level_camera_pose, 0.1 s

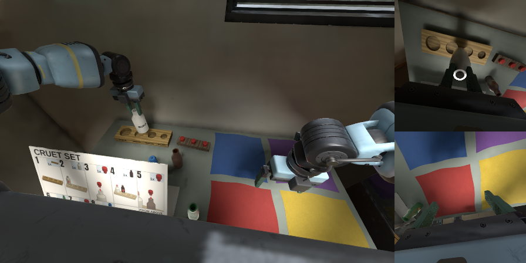R 241 424 167, 0 100 0, 99 0 -14, 110. L -273 417 494, 1 100 0, 99 -1 -14, 27. Base. Head 8 48. Camera 1408, 0 74 67, 100 0 0
R560606292500600500599500486110 L432604373501600500599499486027 B500500500 E500500

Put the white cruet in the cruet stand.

L427607375501600500599499486021
